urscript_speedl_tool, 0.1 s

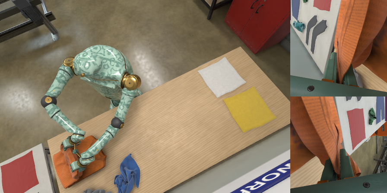R -681 1187 70, -69 61 -39, -53 -79 -30, 8. L -599 1188 -68, -68 62 -40, 54 79 30, 8. Base. Camera 2189, -9 93 36, 100 9 0

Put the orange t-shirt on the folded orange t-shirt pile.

speedl(in_tool([-0.001, -0.083, -0.010, -0.12, -0.07, 0.04]), a=5) # right
rq_move(242) # right
speedl(in_tool([-0.001, 0.084, -0.011, 0.12, -0.01, -0.01]), a=5) # left
rq_move(241) # left
set_base([0.000, 0.000, 0.00])
